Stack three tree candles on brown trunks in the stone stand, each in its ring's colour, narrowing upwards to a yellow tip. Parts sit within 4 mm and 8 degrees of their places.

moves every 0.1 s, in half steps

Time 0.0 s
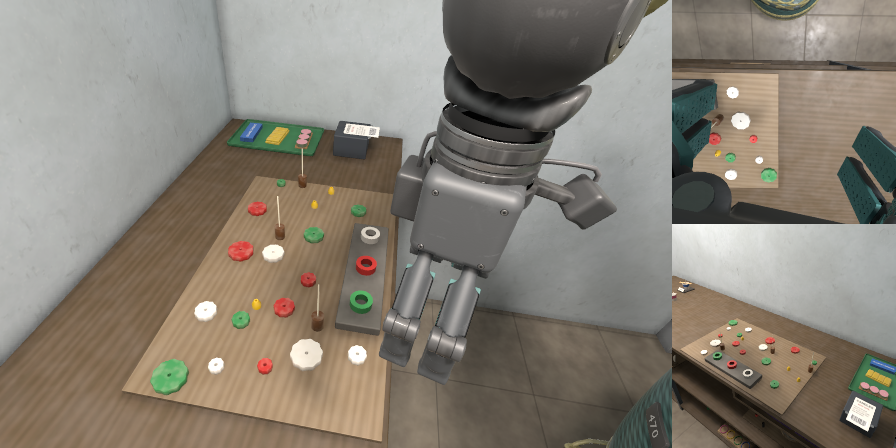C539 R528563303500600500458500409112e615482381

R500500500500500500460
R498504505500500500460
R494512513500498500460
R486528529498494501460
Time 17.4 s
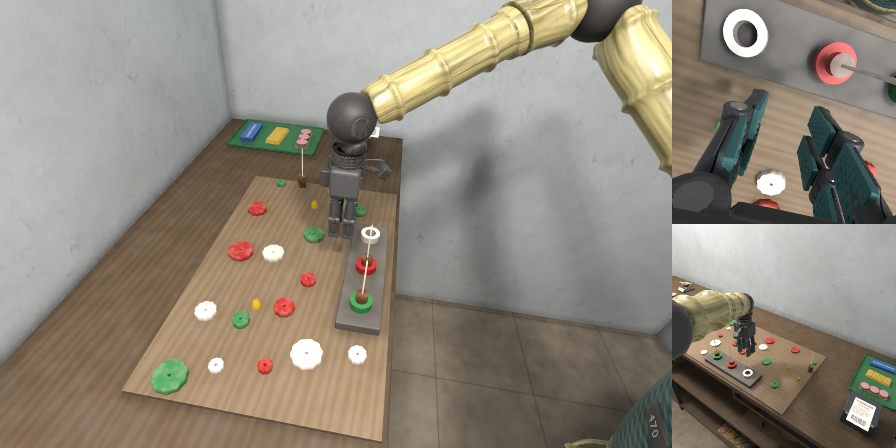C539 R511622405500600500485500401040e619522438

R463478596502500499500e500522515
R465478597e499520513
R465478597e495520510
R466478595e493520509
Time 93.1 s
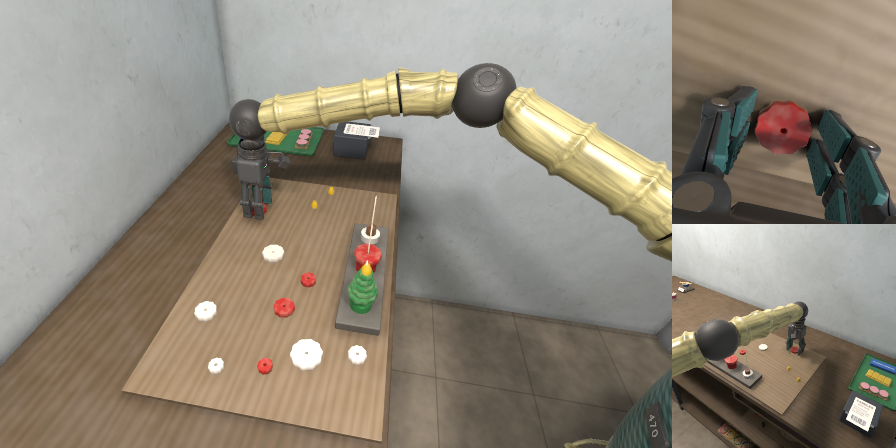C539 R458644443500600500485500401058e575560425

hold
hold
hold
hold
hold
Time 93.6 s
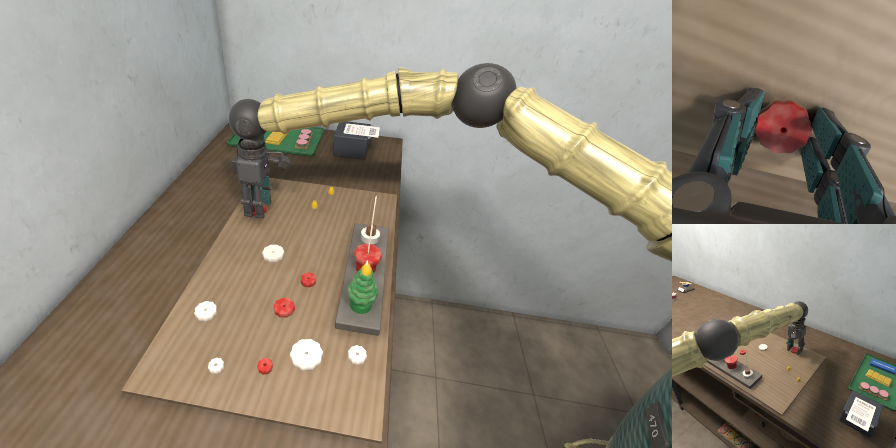C539 R458644443500600500485500401047e575560425

R500500500500500500490
hold
hold
R499488498
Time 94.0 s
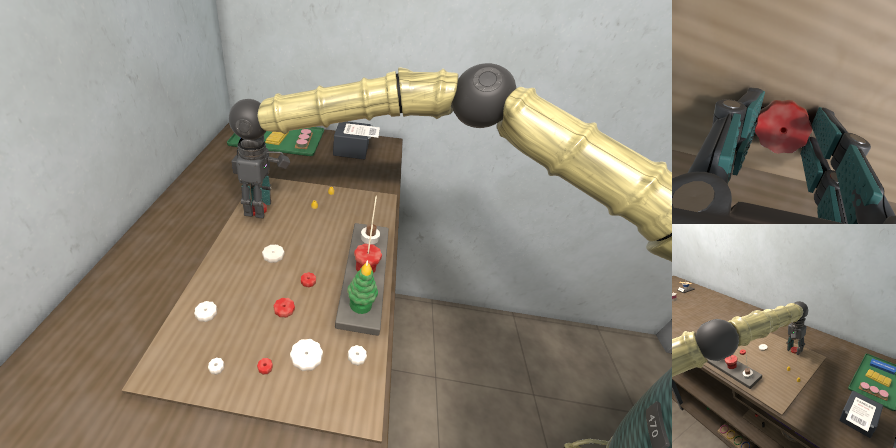C539 R458643443500600500485500401047e575560425

R503474497
R519456484e524468512
R538444470e541450523
R556442457e558434527
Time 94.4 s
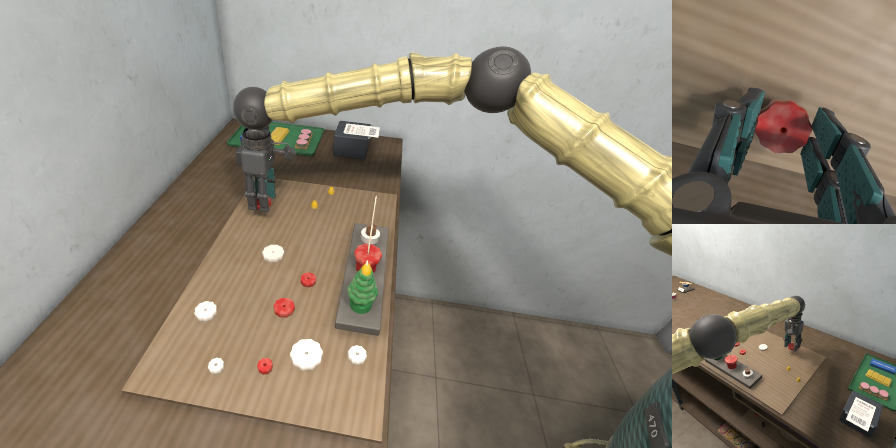C539 R464634439499600501485500401047e580553428

R569446445e567430528
R575452440e570434526
R577452440e569438522
R579454439e565442518
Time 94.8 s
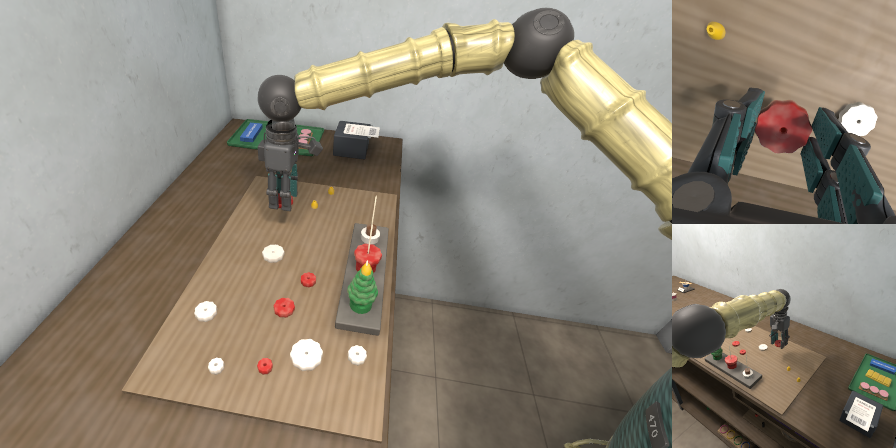C539 R478625428499600501485501401047e595538433

R578456437e563446514
R577456438e563450512
R577454440e561454508
R577456440e560458506
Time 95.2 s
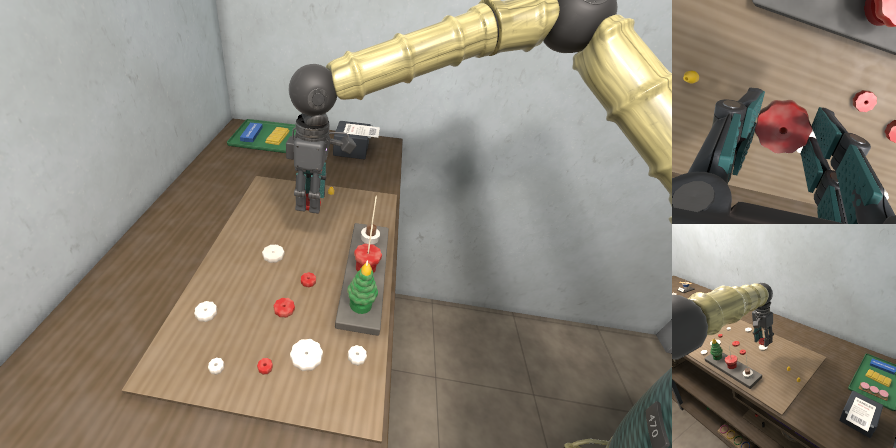C539 R497614413499600501485501401047e609527436

R579458439e560460504
R578460437e557462503
R578464437e556466501
R578474437e553470503
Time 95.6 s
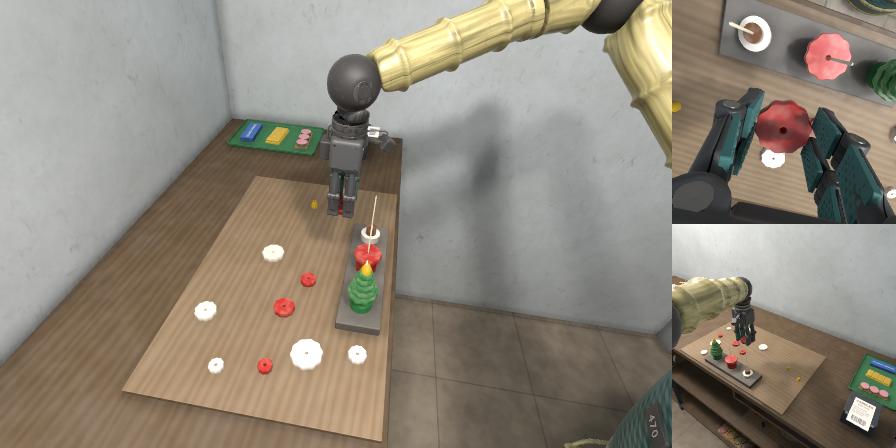C539 R514607400499600501485501401047e622518437

R575484440e546476503
R559492453e535484501
R543500466e523490499
R526504479e513496499
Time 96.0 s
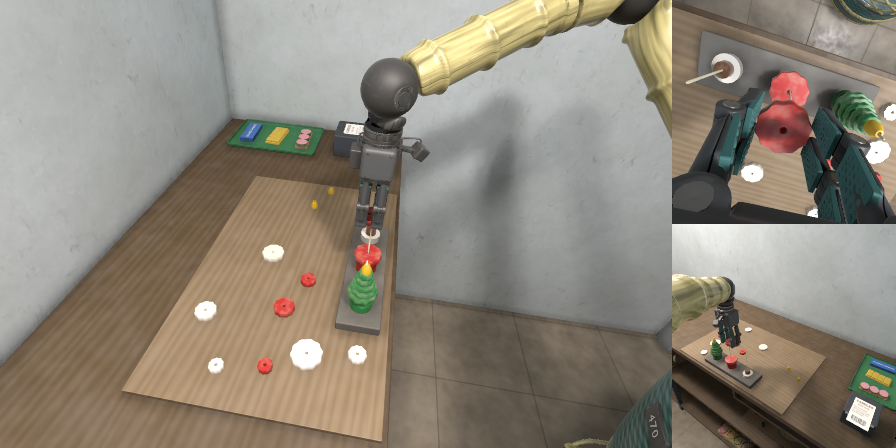C539 R525605391499600500485500401047e631514437

R514502486e505498502
R506500493
hold
hold
hold
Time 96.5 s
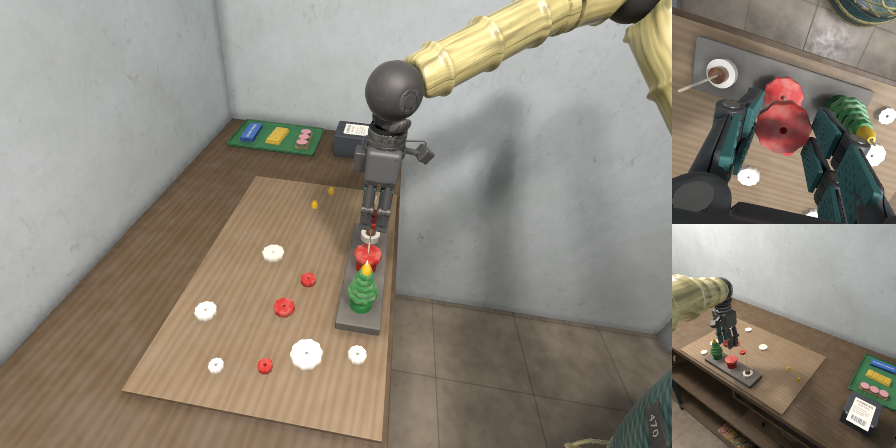C539 R527606390500600500485500401047e632514437

R501508497
R501520497
R500532500
R500542500
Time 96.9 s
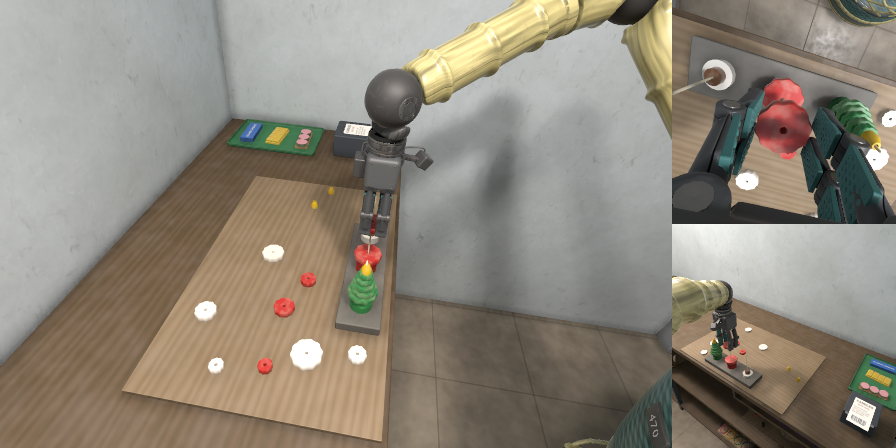C539 R527610390500600500485500401047e630515437

R500558500e481520507
R500568500e478524509
R500560500e481520507
R500542500e486514503
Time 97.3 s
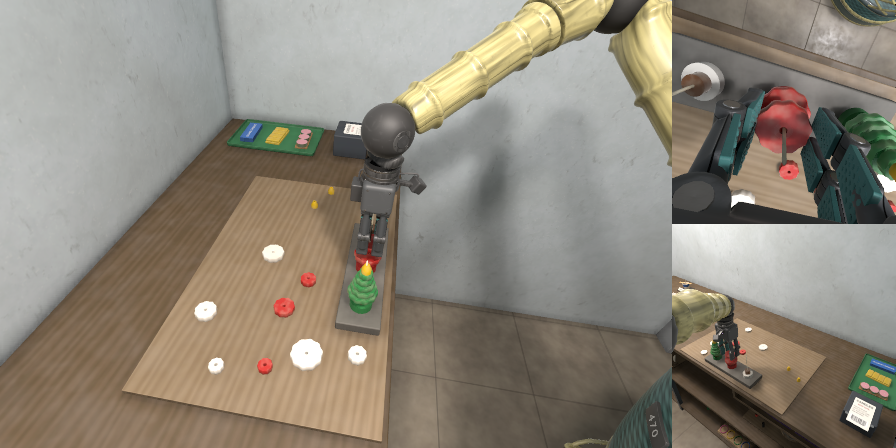C539 R526623390500600500485500401047e626519439

R501526497e490510502
R501516497
hold
R500502500
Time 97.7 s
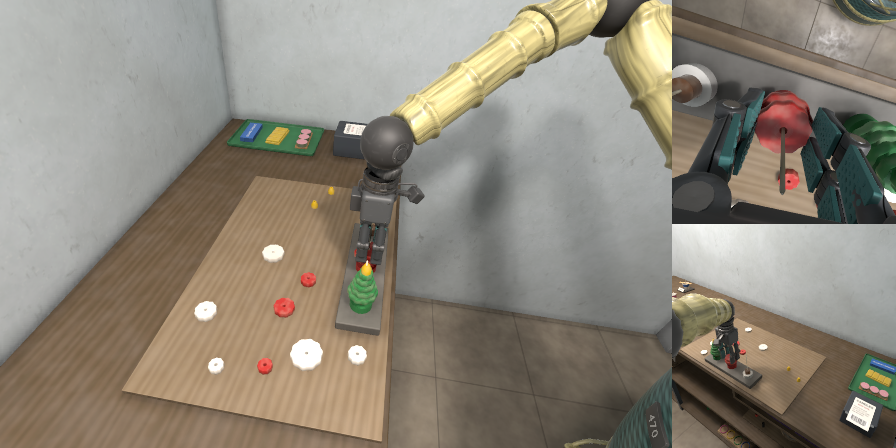C539 R527627390500600500485500401047e625520439

hold
hold
R500500500
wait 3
R499500498500500500512
hold
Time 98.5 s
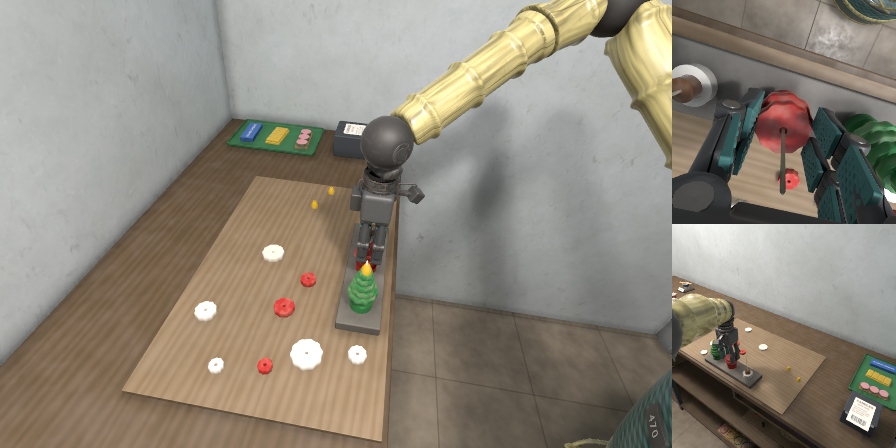C539 R527627390500600500485500401051e625520439

hold
hold
R500496500
R498486501
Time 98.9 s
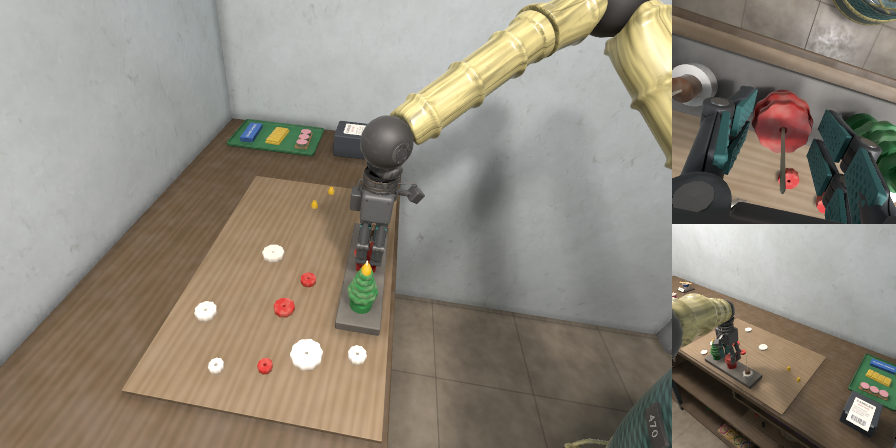C539 R527626390500600500485500401059e625520439

R488476498
R465470494
R443474486502498499492e457496478
R423480472e436502469
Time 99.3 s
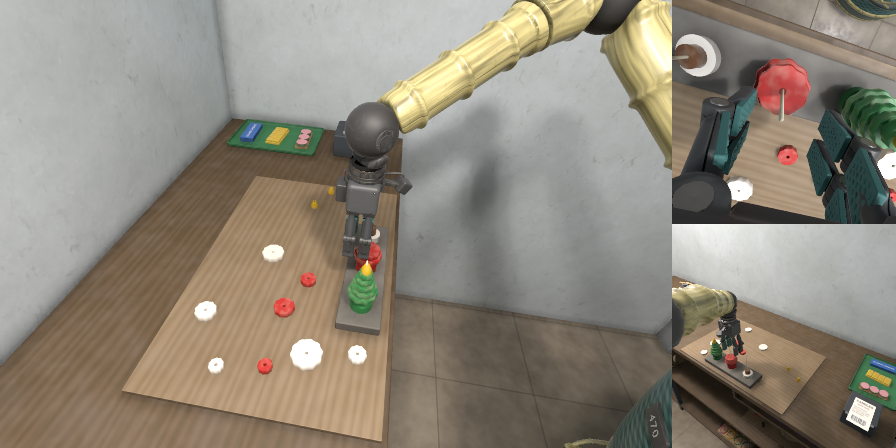C539 R518620388500600500486500401056e620519436

R418492461500494500500
R425506452500492500500
R432522447500490500500
R431538443499490503500e421524462
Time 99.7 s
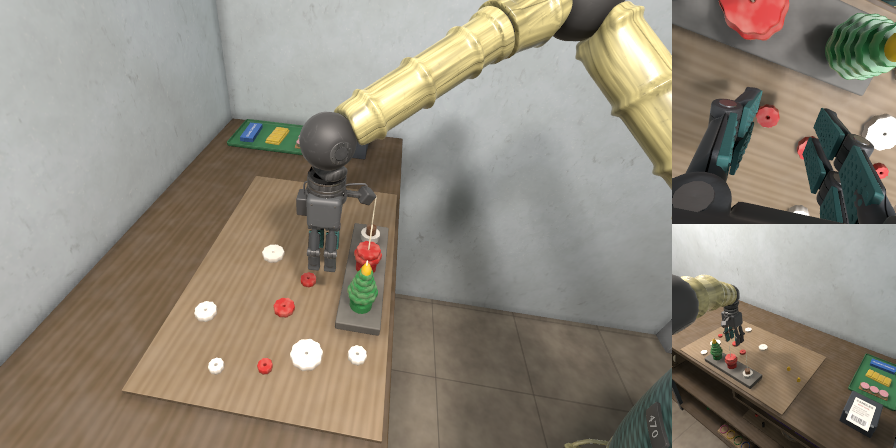C539 R501623378501600500492500400051e604520427

R433548445499490503500e421534464
R439552449500490500500e425536463
R448546456500490500500e437532467
R461536466e454524475
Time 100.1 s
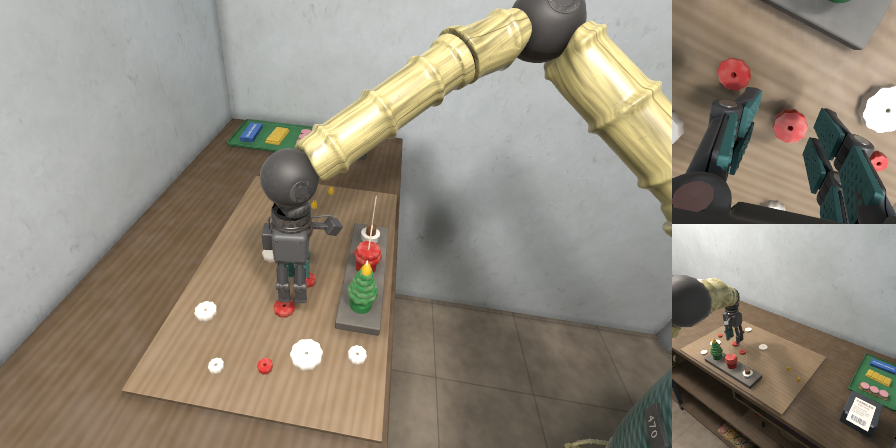C539 R489633367501600500499500400051e587527419

R474526478499496503500e470518484
R484516487e484510491
R491508493501498502500e492506497
hold
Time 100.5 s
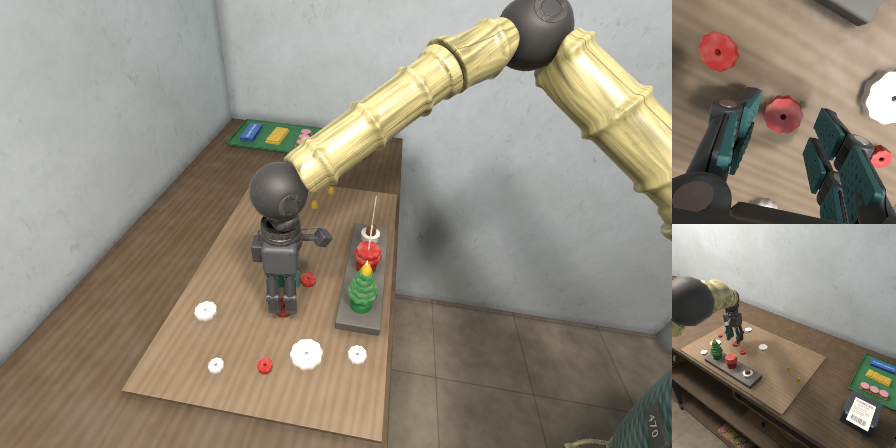C539 R485636365500600500501500400051e583530416

hold
hold
hold
R500510500
R500520500
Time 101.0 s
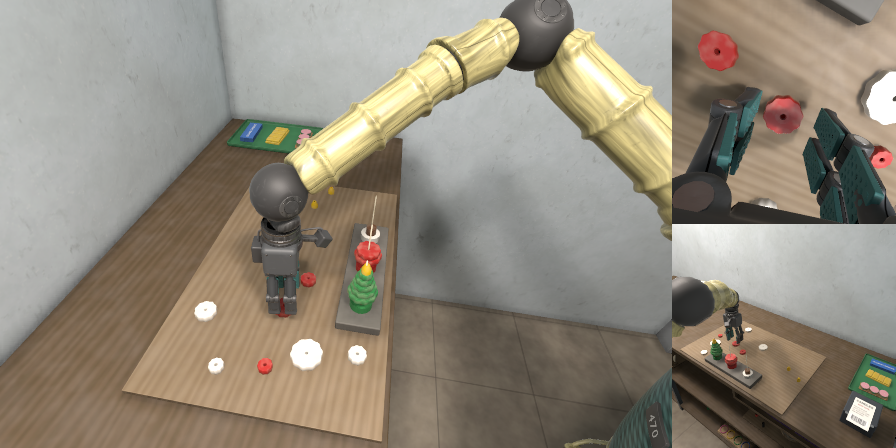C539 R485637365500600500501500400051e582531416

R500528500
R500530500500502500500
R501524497
R499514498
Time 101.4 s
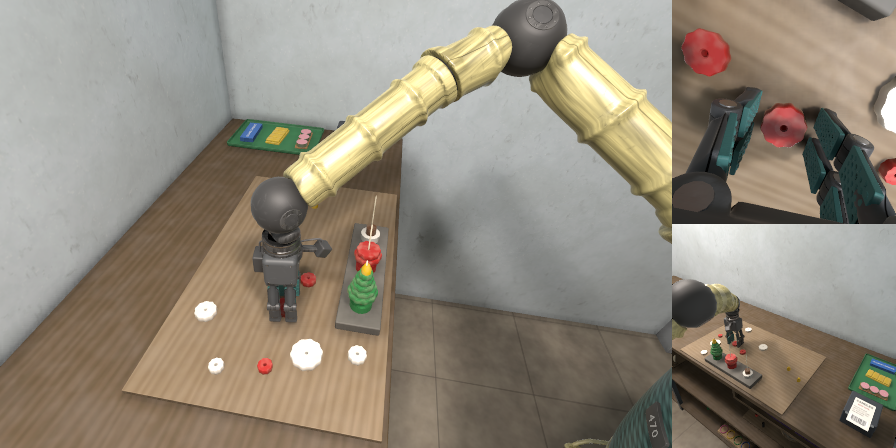C539 R485643365500600500500500400051e580533416

R500506500
hold
R500500500500500500483
hold
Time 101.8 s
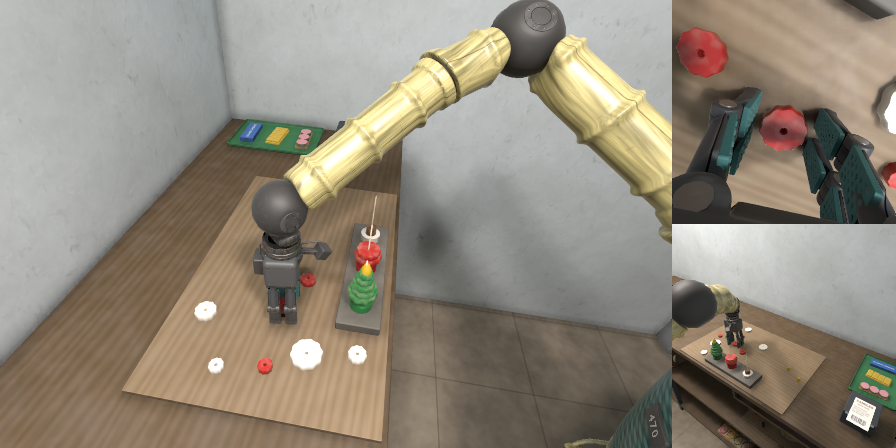C539 R485644365500600500500500400050e580533416

hold
hold
hold
R502498499500500500492
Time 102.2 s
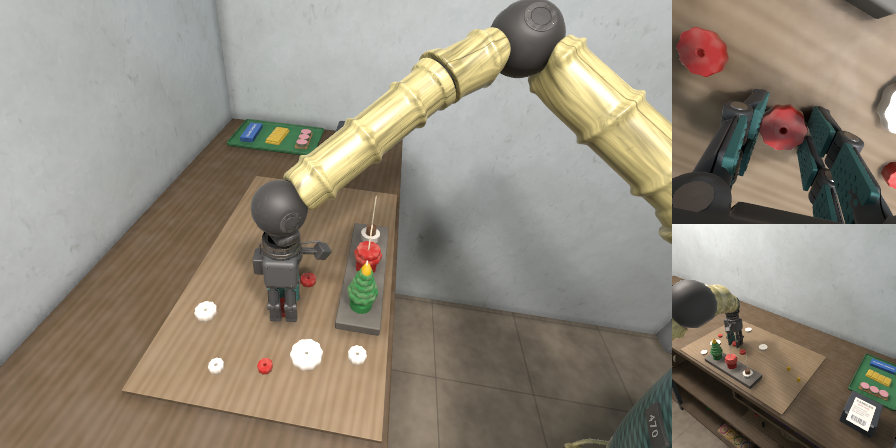C539 R485644365500600500500500400039e580533415

hold
R500500500
hold
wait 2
R500486500
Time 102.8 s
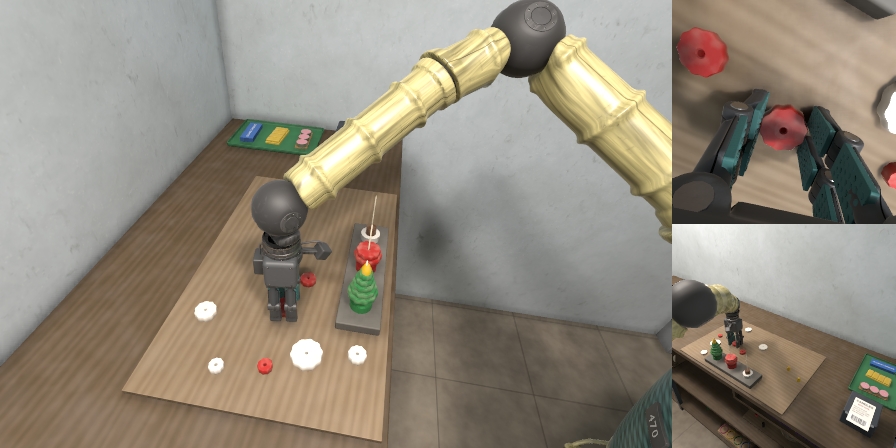C539 R485644365500600500500500400039e580533416

R504470500e514492508
R519448510
R537432524
R553424535500504500500
